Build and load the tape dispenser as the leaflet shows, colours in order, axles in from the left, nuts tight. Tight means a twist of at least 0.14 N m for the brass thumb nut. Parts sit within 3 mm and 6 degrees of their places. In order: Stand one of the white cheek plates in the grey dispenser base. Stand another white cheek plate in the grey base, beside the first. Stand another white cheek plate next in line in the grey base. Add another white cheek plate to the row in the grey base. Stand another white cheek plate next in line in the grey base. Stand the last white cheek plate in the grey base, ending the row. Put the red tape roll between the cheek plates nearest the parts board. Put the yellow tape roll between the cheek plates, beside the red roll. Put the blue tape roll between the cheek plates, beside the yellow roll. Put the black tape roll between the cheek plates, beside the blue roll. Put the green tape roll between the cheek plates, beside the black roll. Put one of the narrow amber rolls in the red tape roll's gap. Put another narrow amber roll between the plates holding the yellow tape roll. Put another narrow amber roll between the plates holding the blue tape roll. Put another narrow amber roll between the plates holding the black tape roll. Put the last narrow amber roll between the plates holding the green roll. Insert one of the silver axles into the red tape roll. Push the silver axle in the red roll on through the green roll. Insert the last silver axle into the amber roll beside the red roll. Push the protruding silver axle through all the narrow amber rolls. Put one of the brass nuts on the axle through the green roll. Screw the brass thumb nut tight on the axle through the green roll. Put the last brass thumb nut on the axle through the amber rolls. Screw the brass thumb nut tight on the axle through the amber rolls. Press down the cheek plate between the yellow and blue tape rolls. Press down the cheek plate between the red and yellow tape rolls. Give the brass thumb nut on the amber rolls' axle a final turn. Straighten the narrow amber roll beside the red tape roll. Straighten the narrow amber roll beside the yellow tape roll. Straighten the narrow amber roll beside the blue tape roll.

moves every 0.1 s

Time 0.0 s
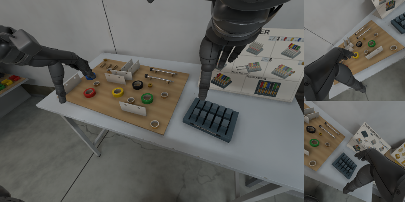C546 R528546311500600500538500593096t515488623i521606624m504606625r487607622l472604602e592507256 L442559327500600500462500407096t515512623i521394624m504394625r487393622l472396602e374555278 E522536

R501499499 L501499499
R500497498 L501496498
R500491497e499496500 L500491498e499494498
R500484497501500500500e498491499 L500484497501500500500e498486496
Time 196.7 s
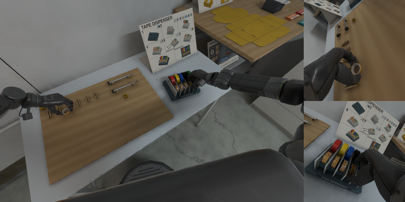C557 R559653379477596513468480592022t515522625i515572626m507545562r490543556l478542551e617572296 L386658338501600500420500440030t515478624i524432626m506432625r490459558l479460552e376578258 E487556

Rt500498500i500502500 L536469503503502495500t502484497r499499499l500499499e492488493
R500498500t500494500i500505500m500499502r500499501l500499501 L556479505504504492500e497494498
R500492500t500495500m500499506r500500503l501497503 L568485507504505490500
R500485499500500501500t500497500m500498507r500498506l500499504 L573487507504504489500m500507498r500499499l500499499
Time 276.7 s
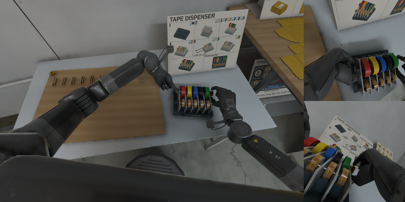C560 R575639339491569572505428570018t515524624i515571626m506543574r490540566l479539559e618602224 L531639346563552442495428431015t515475624i515432626m506456574r490460565l479461559e438601305 E507558

hold
R500499501500501500500
hold
hold
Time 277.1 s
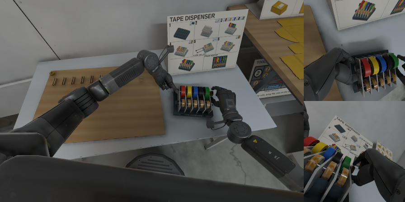C560 R575639340492569572506428570018t515524624i515571626m506543574r490540566l479539559e617603223 L531639346562552442495428430015t515475624i515432626m506456574r490460566l479461559e438600306 E507558

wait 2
Rt500505500i500494500 L500500499500501499500t500496500i500506499
Ri500493500 L500500498
R499499500500500499500t500505500i500493500 Lt500496500i500506500
R499499500499500499500t500502500i500497499 L499499499501500500500t500496500i500499500
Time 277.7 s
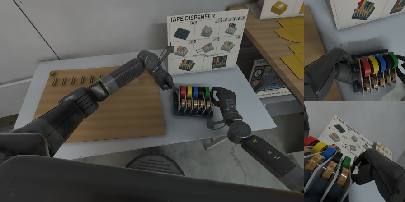C560 R575639340492569572506428570012t515528625i515566626m506543574r490540566l479539559e617603223 L531640345562552441494428431010t515471624i515436625m506456574r490460566l479461559e438601305 E507558

R498498501495500500500t501505499i501492498m500500499 L499499499506500499500t500501500i500501500
R497497502489500501500t501510497i502487496m500500497r500500497l500500498 L499498498513500499500t501496499i501506498m500500499r500500499l500500499
R498496503482500502500t502515495i503484495e523470528 L498498497520500499500t501490497i502512496m500500497r500500497l500500497
R499497503477500502500i502485495m500500497r500500497l501500497e524463535 L499497497525500498500t501486496i502514496
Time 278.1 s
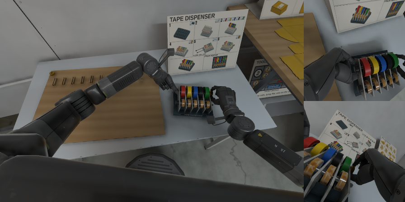C560 R575639340491578561507439579010t515528624i515564625m506543572r490540564l479539558e622597230 L531640345563560451493441419008t515470624i516438625m506456573r490460565l479461558e434602303 E507558

R500497503474500501500t501515496m500500497r500500497 L499497496528500497500m500500497r500500497l501500497
R500497503472500502500m500500497l501501498 L499498495530500497500m500500497r500500497l501499498
R500497504471500502500m500500497r500500497l500500498 L499498495531500497500i502513496m500500497l501499498
R500498504471500502500 L499498495531500497500m500500497r500500497l500500498
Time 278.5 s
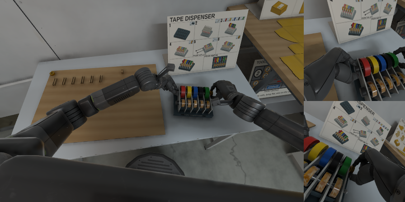C560 R575639341489596527508473596010t515528624i515563625m507543568r490540561l479540555e628584244 L531640345565573479491480402008t516470624i515438625m507456569r490460561l479460555e427608296 E507558

R500499505468500503500m500500497r500501497l500500498 L499499495534500497500m500500497l500500498
R500499506465500503500 L499500495538499497500m500500497r500499497l500500498
R499500506465500503500i502486496m500500497r500501498l500501498 L498500495538499496500
R499500505469500503500 L498500495535500497500m500500497l500499498
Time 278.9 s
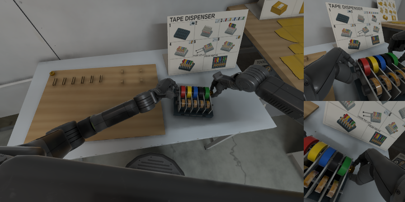C560 R576639342485597481508520598010t515528624i515563625m507544565r490541558l478540553e625579261 L531639344569571517492531405008t516470624i515438625m507456566r490459558l479460553e425619279 E507558

R499500504471500503500 L499501496532500497500r499499498
R499500503475500502500m500501498r500501499l500501499 L499501496527499497500
R498500502481500501500 L499502497521499498500
R498500501489500500500 L498502498513499499500m500499499r500498499l500499500
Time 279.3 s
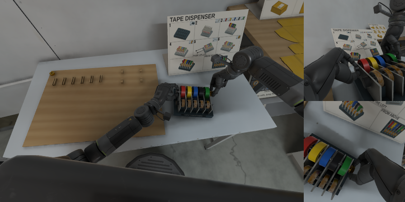C560 R575639342482584449507553584010t515529624i515564626m507544563r490542557l478541552e616579274 L531639344571557542493564424008t515470624i515438625m507456564r490458556l478459551e436629255 E507558

Rm500501500r499501499 L498502498506500500500
R498499499499500500500
hold
hold
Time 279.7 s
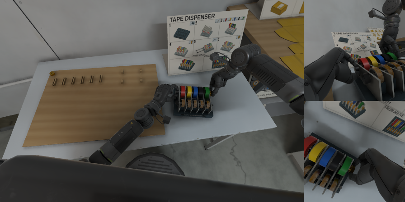C560 R575639342481582445507557582011t515529624i515564626m507545563r489542556l478541551e615579276 L531640344571555545493568427008t516469624i515438625m507455563r490457556l478458551e440630250 E507558

Rr500501500 Lt500489497
R499498500t500506498i501493498 L499499499t500495498i501506498
R500497500501500500500t500499500i500501500r500499500 L499497499499500500500t500501500i500499500
R500497499506500499500r500499500 L499496500494500500500
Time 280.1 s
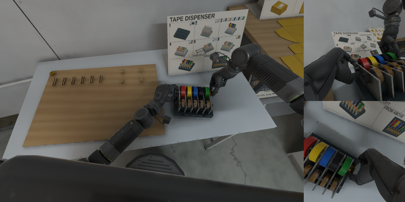C560 R575639342482582446507556583013t515528624i515566626m507545563r490542556l478541551e615579276 L531640344571555544493567426010t515471624i515436625m507455563r490457556l478458551e439630250 E507558

R499497498512500499500t500498500i500501500 L499496501488500500500t500502500i500499500e465488545
R499497496520500498500t500498500i500501500 L498496503479500501500t500502500i500498500e460478564
R499497495526500498500t500497500i500503500 L498498504471500502500t500502500i500497500e467470569
R499498493529500498500t500497500i500504500 L498499504466500504500i500498500
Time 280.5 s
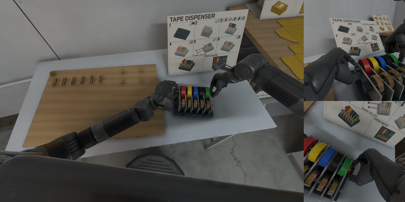C560 R575639342484595473508528596016t514525624i515568626m507545563r490542556l478541551e622579266 L531639344570567524493540409014t515473624i515434625m507455563r490457556l478458551e426622272 E507558

R499499493533500498500m500499505r500500503l500499501 L499499504463500504500m500500501r500500501
R499499492535500498500m500499506r500499504l501498506 L499498505461501503500i500499500m500501505r500501502l500500503
R498499492533500498500m500500506r500499507 L500498505463501503500m500501506r500502506l501502505
R498500493530500498500m500500503l500499502 L499498504466501503500i500499500m500500505r500501504l500501503
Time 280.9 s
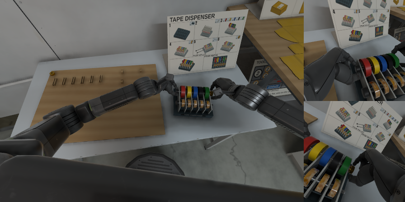C560 R575639341488597520508481598019t514524624i515571626m507544569r490541562l479539557e628582248 L531640345566574486492488401014t515473624i515433625m507456568r490458560l478459555e424609293 E507558

R498501495528500498500m500500502r500499504l500500502e499517468 L500499504468500503500m499499504r500502506l501502504
R498502495528500498500m499500502r500500502e494522469 L499500504469500502500m499499503r500501505
R498502496527500498500t501500500r500500502e486533465 L500500504470500502500t500501501r500502503l501501503e519489517
R498503496527500498500m500500502l501500502e474546458 L499500503471500502500m500500502r500500502
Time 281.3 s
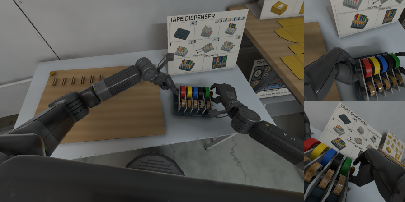C560 R574638340490583555506445583019t515524624i515571626m506544571r490540565l478539558e626590235 L531640346564563455494447416015t515474624i515432625m506455571r490460565l479461558e430602302 E507558

R500503496523501498500m500500502e467548457 L500500502475501501500l500500502
R502504496517502499500m500500502 L499500502481500501500
R502503498510502499500m500500502 L499500501489500501500m500500501
hold
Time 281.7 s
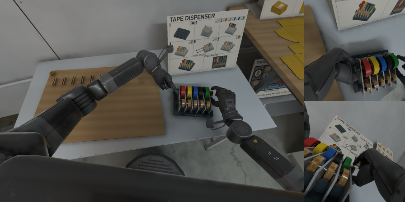C560 R575639340492569571506429570019t515524624i515571626m506544573r490540566l479539559e615605222 L531639346562552442494428430016t515474625i515432625m506455572r490460566l479461560e437599306 E507558

Lm500501501
R500500500501500500500m500500501 L500500499500500500500
Lm500501501
hold
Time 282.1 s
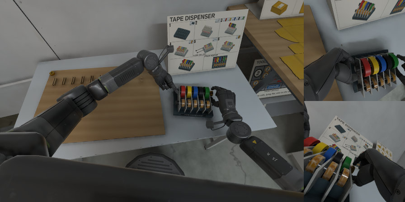C560 R575639340492569572506428569019t515524624i515571626m506544574r490540566l479539559e614606221 L531639346562552441494428431015t515475625i515432625m506456574r490460566l479461560e437599306 E507558

L498499500m500500501
hold
hold
R499500500 L498499500
hold
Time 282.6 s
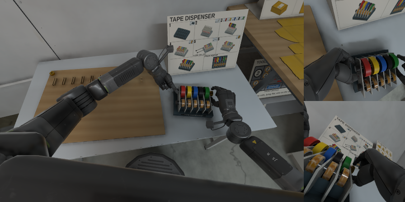C560 R575639340492569572506428569019t515524624i515571626m506544574r490540566l479539559e614606221 L531639346562552441494428431015t515475625i515432625m506456574r490460566l479461560e437599306 E507558

hold
L499499500
hold
Rt500504500i500494499 L500499500t500494500i500504500
Ri500493499 L501500499t500493500i500505500
R499498500499501500500t500504500i500494500 L501501498i500505500
